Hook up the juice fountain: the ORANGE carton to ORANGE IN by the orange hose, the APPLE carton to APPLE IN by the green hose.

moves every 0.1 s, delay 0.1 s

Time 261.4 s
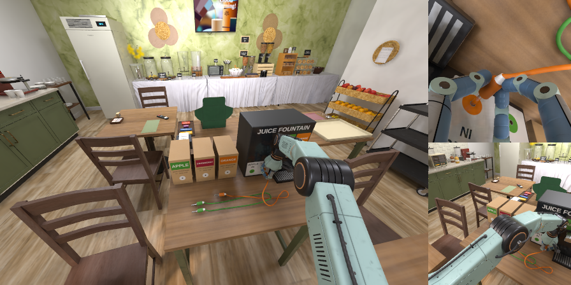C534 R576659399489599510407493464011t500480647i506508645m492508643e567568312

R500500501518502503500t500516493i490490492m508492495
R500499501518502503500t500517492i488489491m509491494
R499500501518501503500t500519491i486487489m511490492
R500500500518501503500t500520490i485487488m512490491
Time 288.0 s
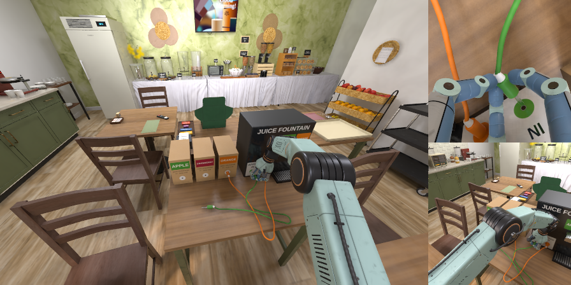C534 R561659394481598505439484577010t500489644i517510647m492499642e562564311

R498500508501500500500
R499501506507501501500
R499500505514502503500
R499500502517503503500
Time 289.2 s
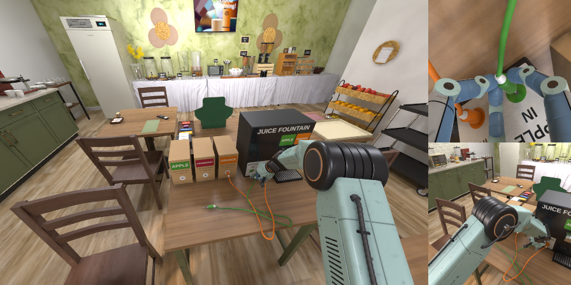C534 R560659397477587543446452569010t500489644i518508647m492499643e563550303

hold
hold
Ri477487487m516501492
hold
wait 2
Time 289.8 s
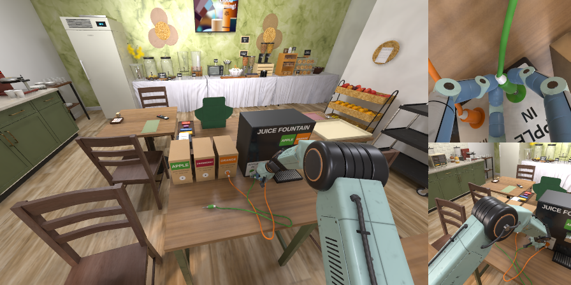C534 R560659397477587543446452569009t500490643i518509647m492499643e563550303

hold
R500501503498499507500
R501501506495499514500t500517490i468483477m524496483
R502501507494499517500t500522486i462479469m530492476
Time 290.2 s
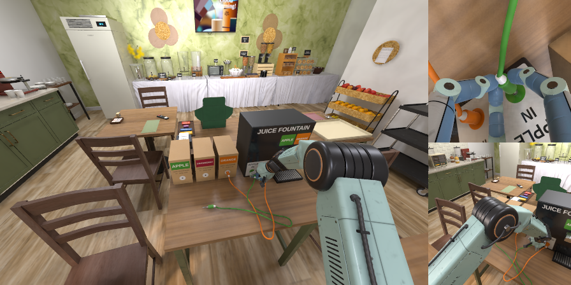C534 R561659398471586541449450570009t500490643i518509647m492499642e565553305

R501502507496499518500t500523485i462479468m530492475
R501502505497500518500i463477468m529489476
R501501505498500516500i463478469m529490476
R499501506500500505500t500523484
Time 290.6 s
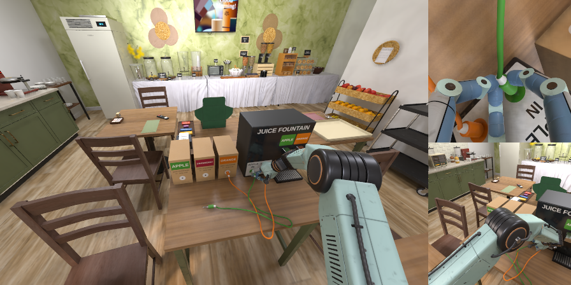C534 R560660400450579536462443573007t500491643i516509646m493497642e572562309

R498500506502500492500
R496498507503500485500
R496498508503500483500
R496498509503500482500
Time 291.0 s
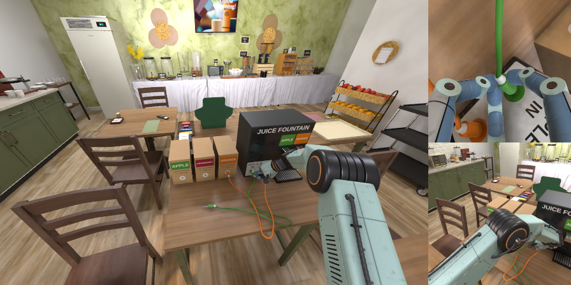C534 R560660400460584537455446572009t500489644i517508646m493496641e567557308

R496499509503500484500
R498500507501501495500
R500501507499501508500
R502502507497500515500
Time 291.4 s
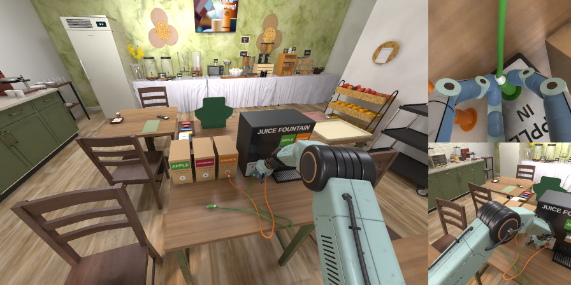C534 R560659402471587539449451571009t500489644i516509646m493496642e565557308

R502502506497500515500
R501501506499500509500
R500501506
hold
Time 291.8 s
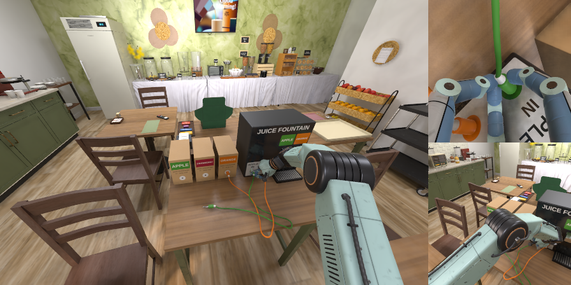C534 R560659403457583536457446572009t500489644i517508647m493496642e569561309

hold
R500501502
R500501500
R500501498500500501500
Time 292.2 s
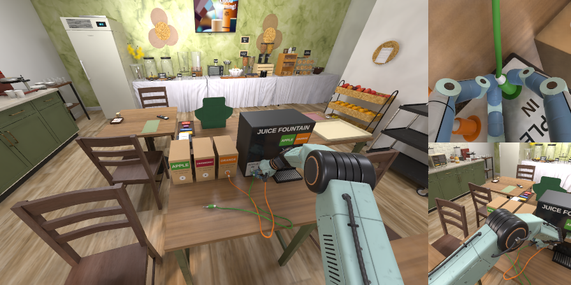C534 R560659402457582537457445572009t500490644i517509647m493497642e569560309

R501500498
R501500498
hold
Ri463478468m529490475
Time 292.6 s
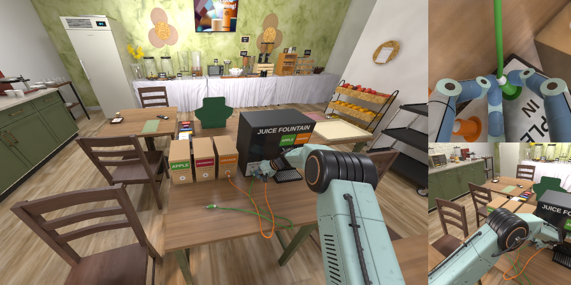C534 R560659402456582537457445572008t500491643i516510647m493497642e569560308

hold
Ri463478469m529490476
Rt500515491i471482479m521495485
R502497497t500499499i489493493m503505498
R503490492500499499500t500487503i503501499m488513504
R503481486500496497500t500485503i505501499m487514504
R494474478501490493500t500485503i507502501m486512504
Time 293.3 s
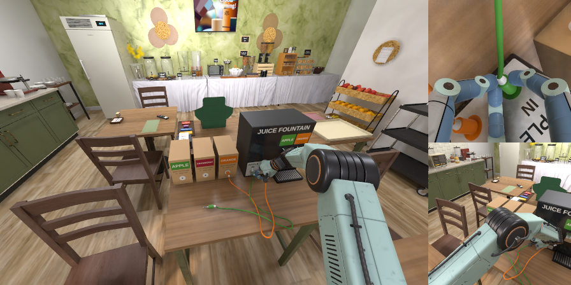C534 R561657399457582537456445571014t500484645i515509645m488504644e569555305

R481475474502483489500t500494501i505502501m493506502
R468479471502477486500t500499501m498502501
R458484468502473484500t500502500
R453489469502471484500
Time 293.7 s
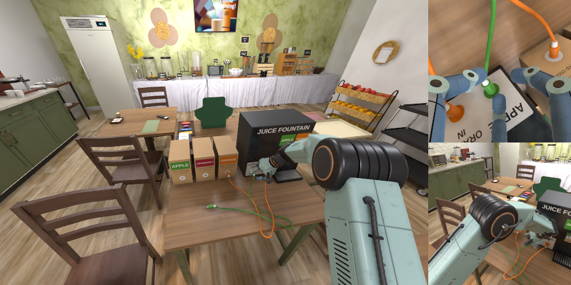C534 R551647388463588529430453553033t500475647i521512646m479512647e560542297

R451492470501470485500
R451496472500470486500
R449499473499469487500
R448502474498469488500
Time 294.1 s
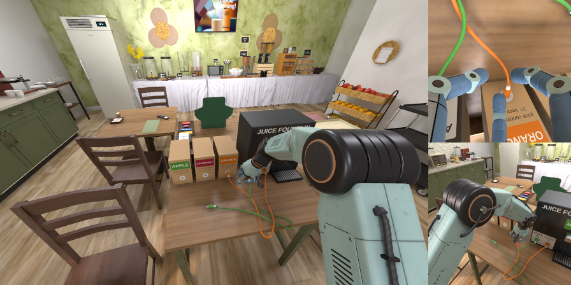C534 R530644374473595517405471514032t500476647i521512646m479512647e548536291

R449504475498469490500
R450507475497470491500
R454511477496472492500
R460515481496476494500
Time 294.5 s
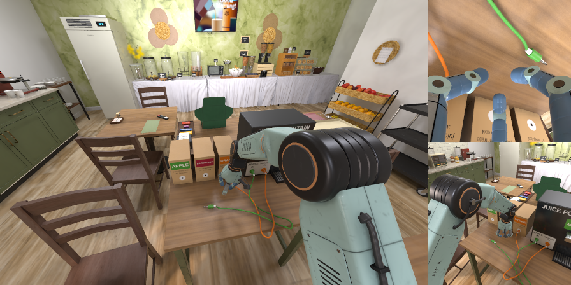C534 R508647363484599504406486470032t500476647i521512646m479512647e537537291

R468517485497481496500
R480518491498488498500
R489518495499493499500
R495511498
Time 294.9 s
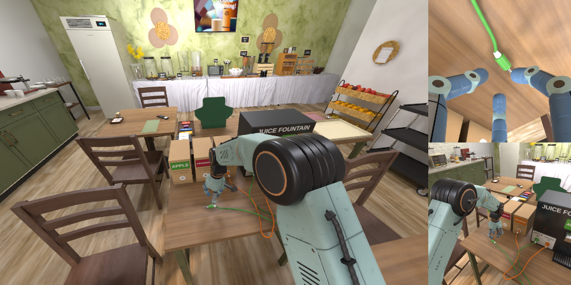C534 R497654357490599496415489448032t500476647i521512646m479512647e531542294

R499504499
hold
hold
R500507501500499499500t500499500i501501500m499501500
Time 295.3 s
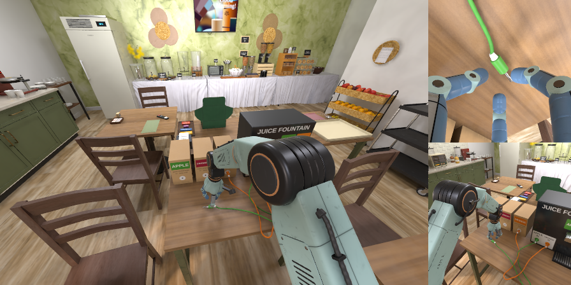C534 R496656357490599496416489447032t500476647i521512646m479512647e530543294

R500515501500498498500
R500519502500498496500
R500519502500499496500
R500517501500499497500
